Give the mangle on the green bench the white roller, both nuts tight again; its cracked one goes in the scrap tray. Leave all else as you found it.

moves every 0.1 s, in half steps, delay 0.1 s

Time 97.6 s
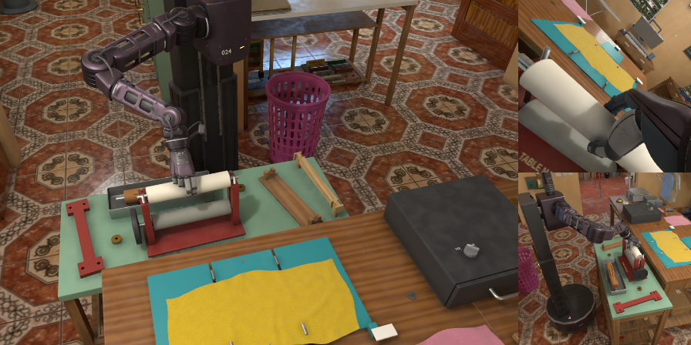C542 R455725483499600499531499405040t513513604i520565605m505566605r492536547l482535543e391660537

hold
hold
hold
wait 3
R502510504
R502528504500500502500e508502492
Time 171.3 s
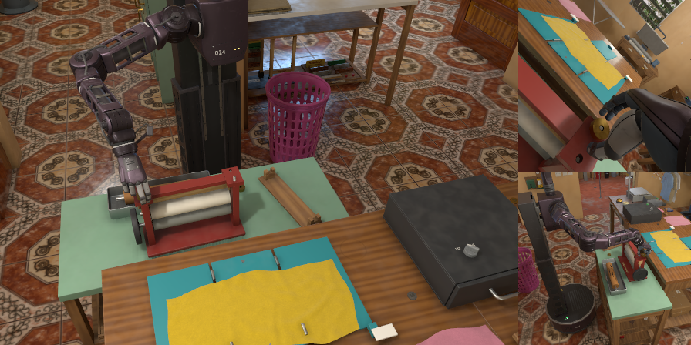C542 R426716468500600500543500410044t513511604i520567606m505568605r492534555l482533550e380665545

R498502510
R487506518
R468506515
R452500511
R449500523
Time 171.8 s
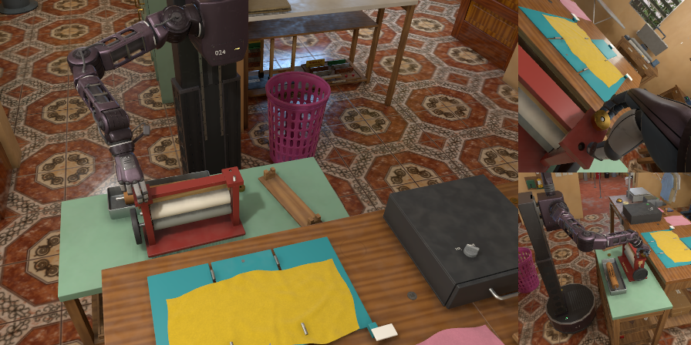C542 R421717470500600500543500410048t513511604i521574605m505568605r492534555l482533550e377663548

R465500541i498492500
R498500556i499490500
R532498555i500490499
R557498536i501494499
R564500510i500499500
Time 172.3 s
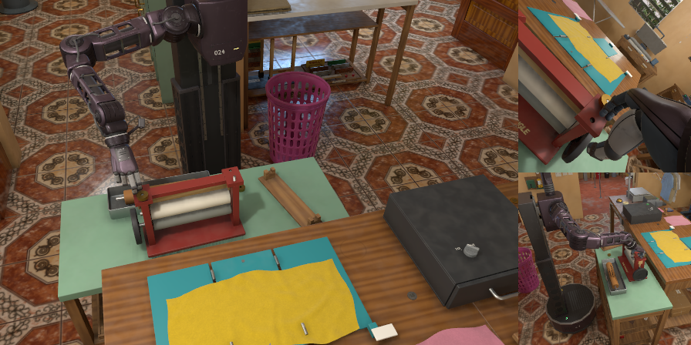C542 R420717480500600499543499409041t513511604i519564605m504565605r492534555l482533550e372657554

R557504482i500503500
R539506459i500504501m502506501
R508506440m501508501
R482506433m500510502
R475502449m499509502
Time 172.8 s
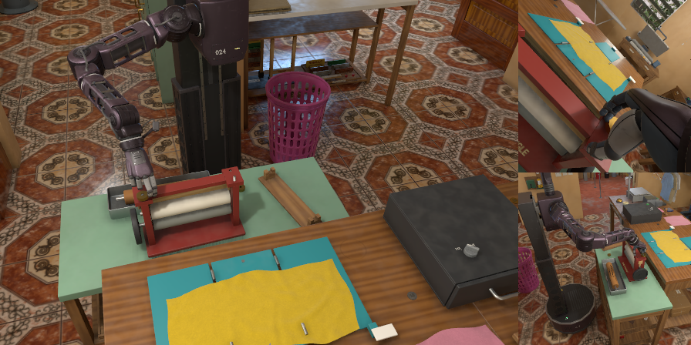C542 R427717471500600500544500410045t513511604i520568606m507569605r492534555l482533550e379665547

R487500476500494500500
R500496496500466502500m499498500
R504496502500434502500
R504498502500416500500m500497499
R502498500498410498500
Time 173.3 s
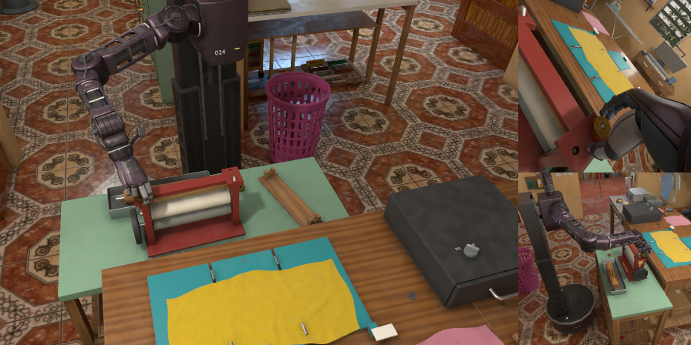C542 R425717468499600501573501431044t513511604i520568606m505569606r492534555l482533550e383667543

R500498500498410500500
R502498502498414500500
R504498502500444500500
R504498502500476500500
hold
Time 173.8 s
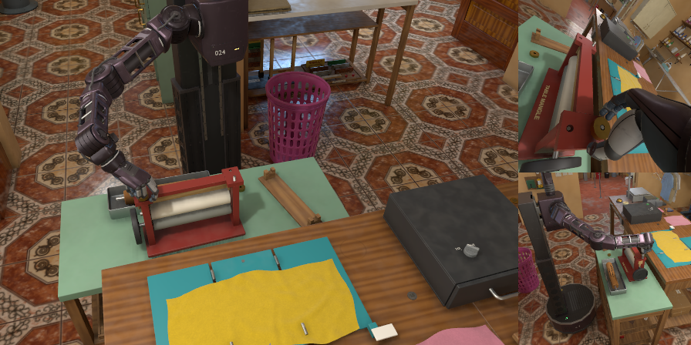C542 R426717468501600500598500480044t513511604i520568606m506568605r492534555l482533550e394671535

Rt500505500i500495500m500495500
hold
Ri500495500m500495500
Rt500504500i500494500m500495500
Rt500504500i500494500m500495500
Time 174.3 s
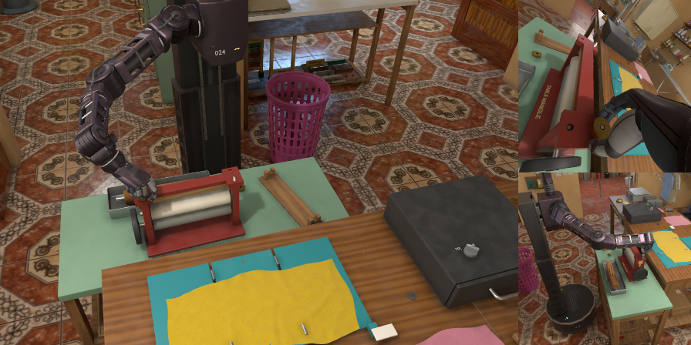C542 R425717468500600500598500480033t513516604i520562606m506562605r492534555l482533550e394671535

Ri500494500m500495500
Rt500504500i500499499m500495500
Rt500504500i500499499m499500500
Rt500501500i500497500m500499500
Rt501512497i499490498m500494497r500500499l500500499
Rt502523492i498484496m500487495r500500497l500500498
Rt503530488i498481494m499483493
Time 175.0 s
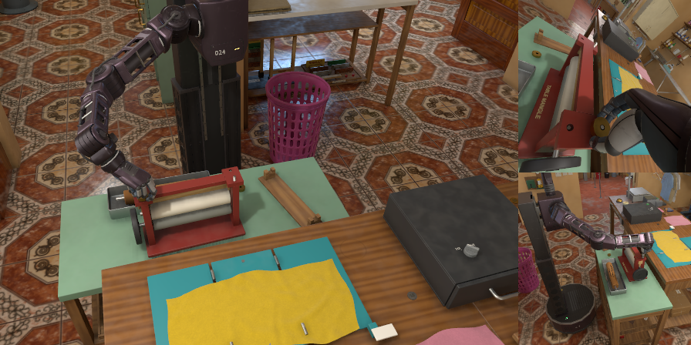C542 R426717468500600500598500480024t513521604i520557606m506558605r492534554l482533549e394671535

R500498502500508500500l501500498
R498500502500546502500t503530488i497482494r500500498l501500498e457488529
R498500502500586502500r500500498
R498500504498604500500t502530487r500500498l500500498
R498500504498602500500
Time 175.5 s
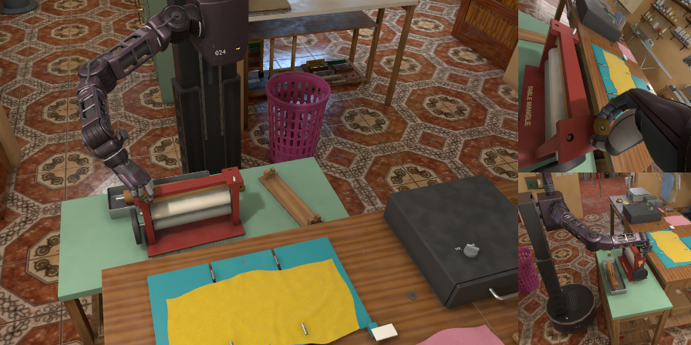C542 R426717468499600500579501438023t514522604i520557606m505557605r492534551l483533546e384668542

R500500502500598500500r500500498l500500498
R500500502500596500500
R500500502498590500500
R498498502498560500500r500501498l500501499
R496498502498528500500
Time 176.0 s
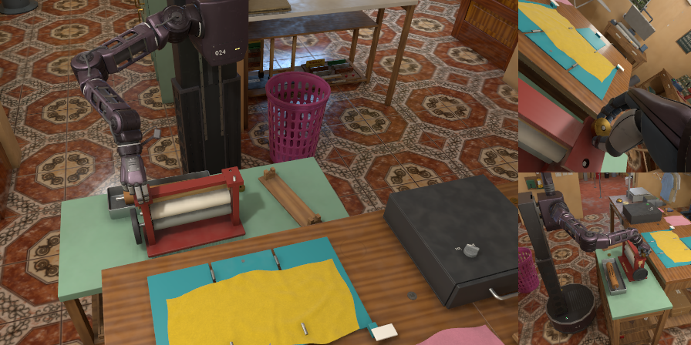C542 R426717468500600500517500402023t509522604i520556605m505558605r492534549l482533544e381666545

hold
Rt509530488m499483493r499501499l500501499
hold
R496498502502526500500
R496500502502568500500
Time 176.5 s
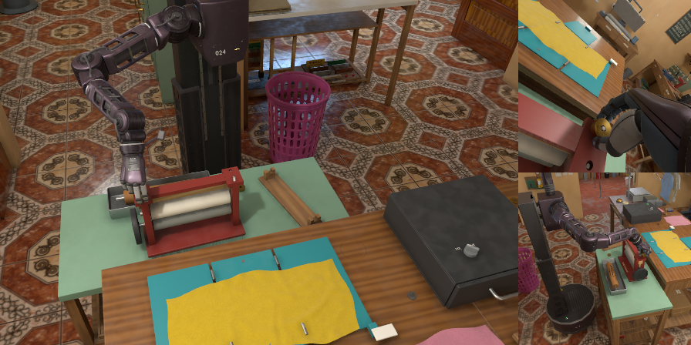C542 R426717468501600500510500400023t509522604i520555605m506558605r491535547l482535543e381666544

R496498502500580502500t509530487r500501499
R496498504500552502500
R494498504500520502500t512531487
hold
Rt514531487
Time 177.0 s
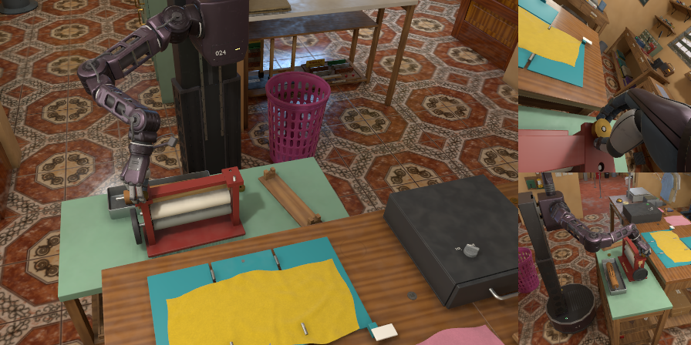C542 R426717468500600500474500403022t507522604i520555605m506558605r491536547l482535543e385669541

Rt511524492i498488496m499486495
Rt504509499i499496499m500495499
Rt499499500i500501500m500501500
Rt499497500i499503500m500503500
Rt500496500i499505500m499505500
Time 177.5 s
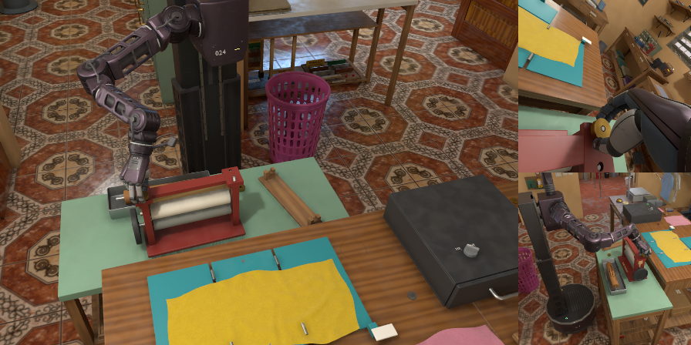C542 R426717468500600500474500403027t507519604i521558606m506560606r491536547l482535543e385669541

Rt502489499i500512499m499512499r500499503l500500502
Rt504491500i499512499m499507500l500499503
Rt504494500i499507500r500498506l500498505
Rt503499501i499501500m500499500r500500504l500499503
Rr500500503
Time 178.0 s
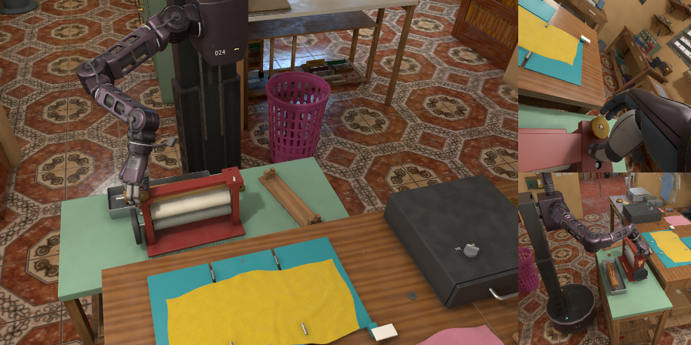C542 R425717468500600500473500404046t511510604i520569605m505568605r492534552l482533547e385669541

Rr500500502l501500501
Rl501500501
Rr500500502l500500501
Rl500500501
Rr500500501l500500501
R502496502r500499501l500500501
R502484502
R502468502
R502456502l501500501
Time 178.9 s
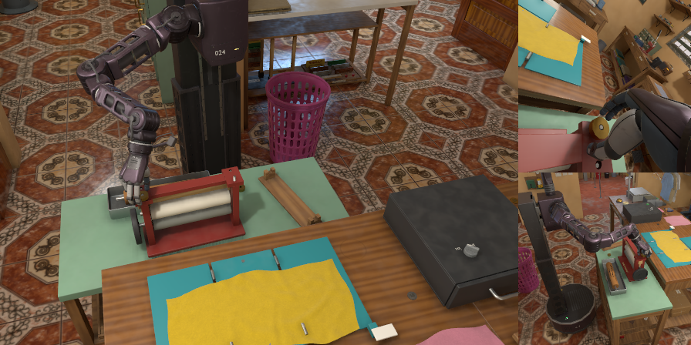C542 R425716468500600500473500404045t512511605i520568605m505568605r492534556l482533549e385669541

R504454504500498500500
R517468519500486500500
R533486533500472500500
R545498543500462500500
R551500548500460500500
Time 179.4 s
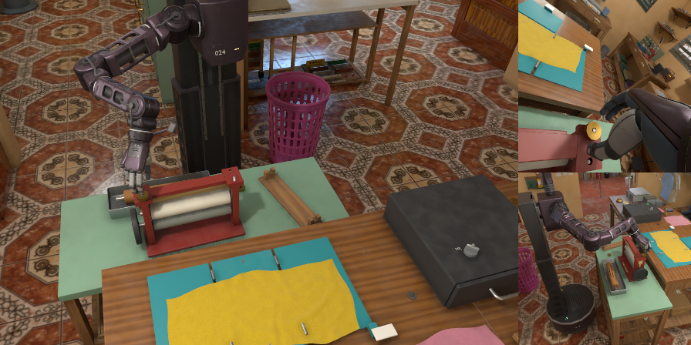C542 R429708472500600500485500401045t512511605i520568605m505568605r492534556l482533550e383666543

R551498550500460500500e486486512
R551500550500460500500e488484510
R549498547500460500500
R551500548502458500500
R551500548502458500500
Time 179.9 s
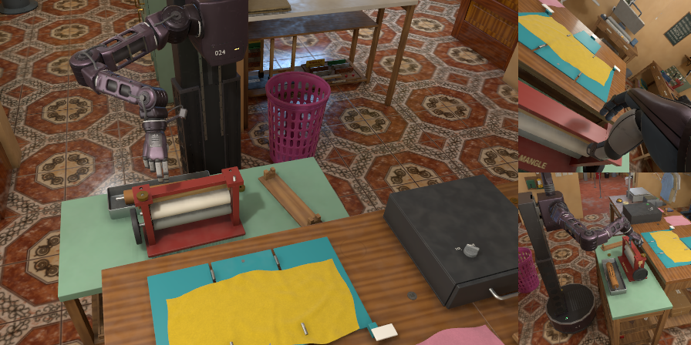C542 R442708484500600499520499402045t512511605i520568605m506568605r492534556l482533550e380664545

R551500548500460498500
R551498548500460498500
R551498548500460500500
R551500548500458500500
R551500548502458500500
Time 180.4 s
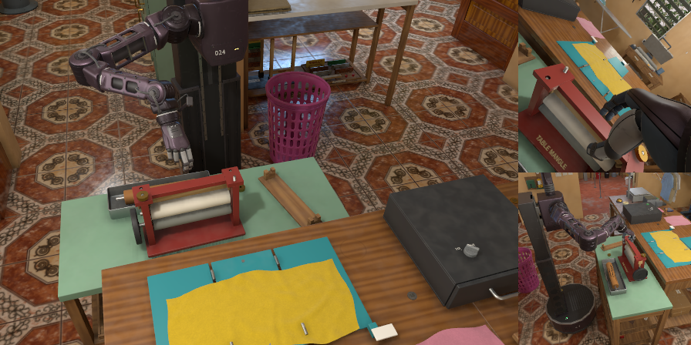C542 R454708495500600499553500415045t512511605i520568605m506568605r492534556l482533550e380664545

R551500548502458500500
R549500545500460500500
R547504543500460500500
R545510543500460500500
R551520548500460500500
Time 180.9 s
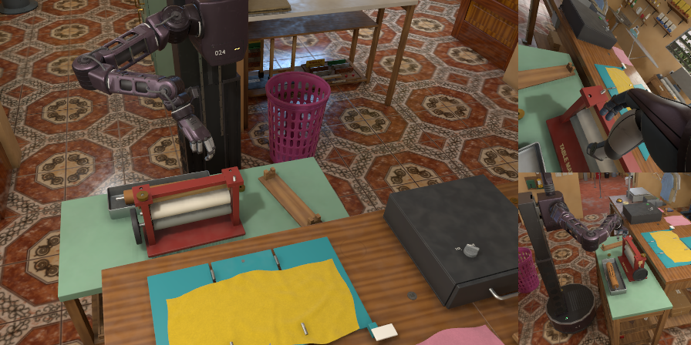C542 R465709507500600500579500439045t512511605i520568605m506568605r492534556l482533550e384667542

R555534552500458500500
R555548552502458500500
R551562548502460498500
R545582541500464500500
R541596539500468500500
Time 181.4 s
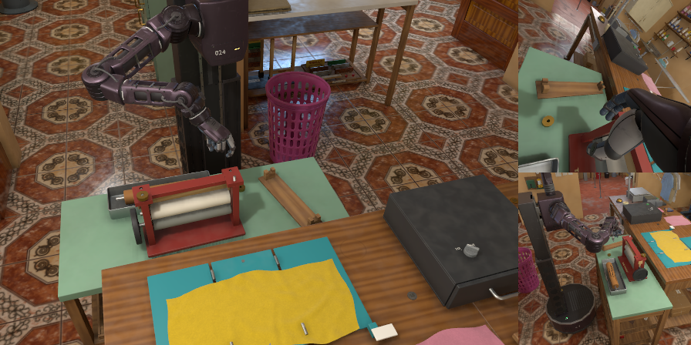C542 R477720518500600500595500470045t512511605i520568605m506568605r492534556l482533550e391676539

R539606537500472500500
R535606533500474500500
R533610533500474500500e538548501
R531606531500474500500
R527590527498478500500
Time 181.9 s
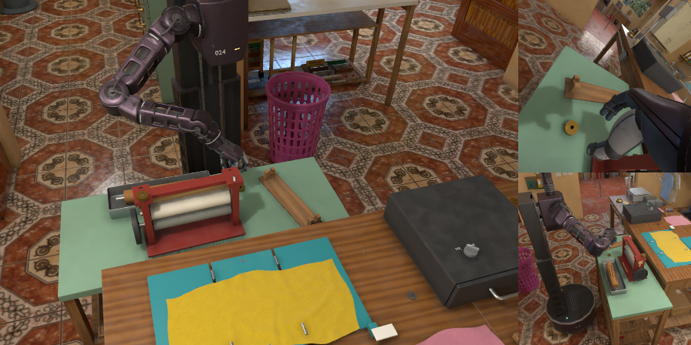C542 R486747527500600500600500494045t512511605i520568605m506568605r492534556l482533550e401689539

R521570521498484500500
R512538512500490500500
R506514506
hold
hold
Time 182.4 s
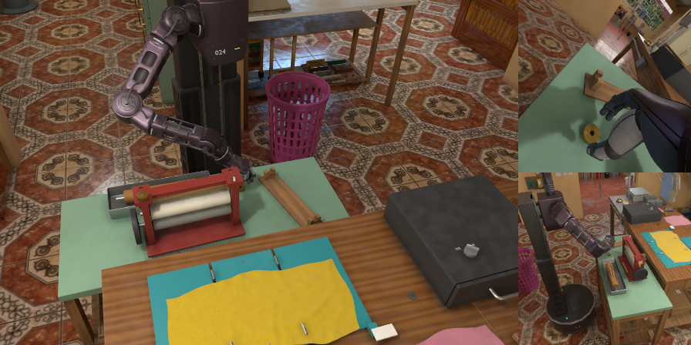C542 R490759530500600500600500505045t512511605i520568605m505568605r492534556l482533550e405694539

hold
R500516500
R500534498500502498500
R502542498
R502536500
R502522502
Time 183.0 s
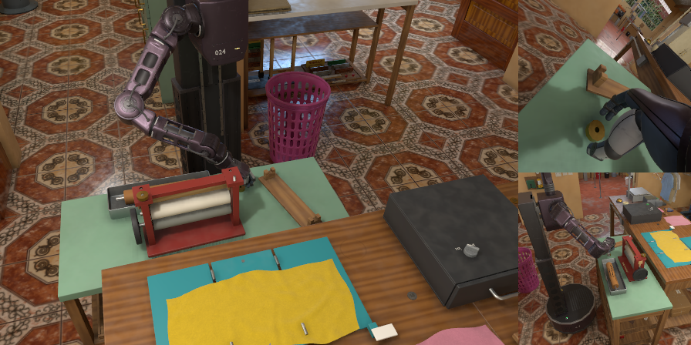C542 R490765530501600501600499504045t512511605i520568605m505568605r492534556l482533550e407696540

hold
hold
Rt501505500i500495500m500495500
hold
Rt500505500i500495500m500495500
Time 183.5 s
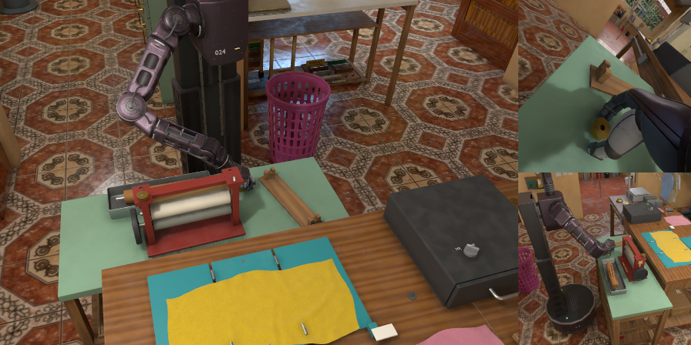C542 R490767530501600500600499504038t513514605i520565605m505564605r492534556l482533550e407697541

Rt500505500i500495500m500495500
Rt500504500i500495500m500495500
Rt500505500i500496500m500495500
Rt500505500i500496500m500495500
Rt500500499i500496500m499500500
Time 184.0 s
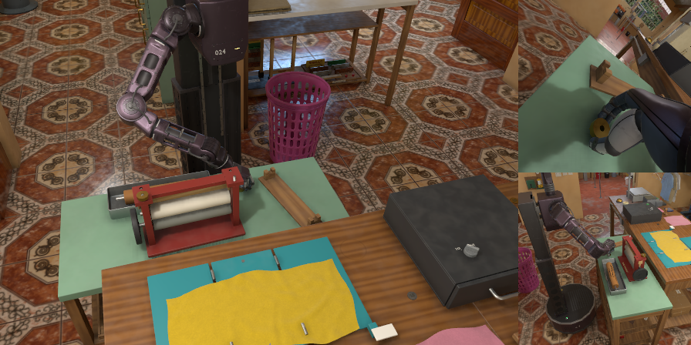C542 R490767530501600500600499504027t513519605i520559605m505559606r492534556l482533550e407697541

Rt500502499i501500500m500499499
Rt501511497i500497499m500495498r500500499l500500499
Rt502520495i499494498m500491497r500500497l500500498
Rt502524493i498490497m499489496
Ri498489497m499489496l501500498
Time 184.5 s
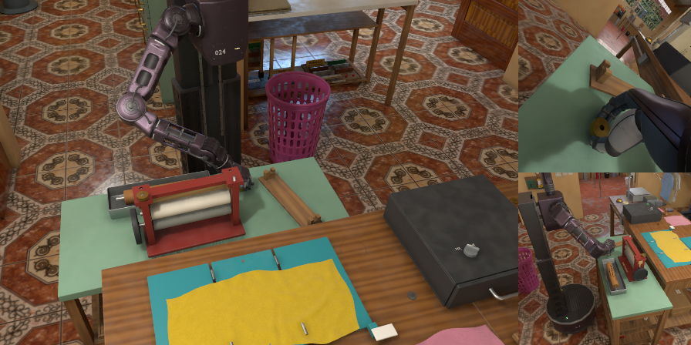C542 R490767530501600500600499504024t513521604i520558605m505558605r492534554l482533548e407697541

Rm500489496r500500498l501500498
Rr500500498
Rr500500498l500500498
hold
Rr500500498l500500498
R502484500
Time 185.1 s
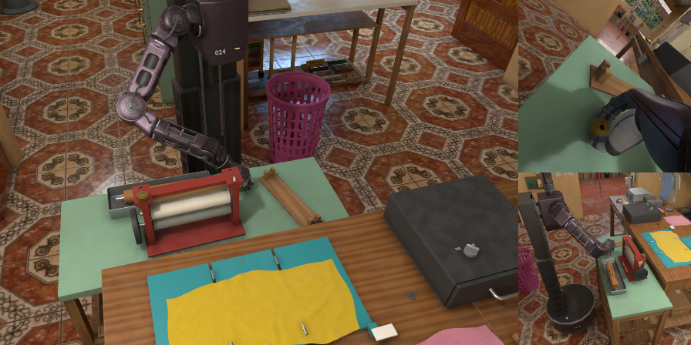C542 R490767530501600500600499504024t513521604i520558605m505557605r492533551l482533545e407697541

R502456500
R500426494r500501498l500501499
R498410486498498500500
R499400478500496500500
R499394472500494500500
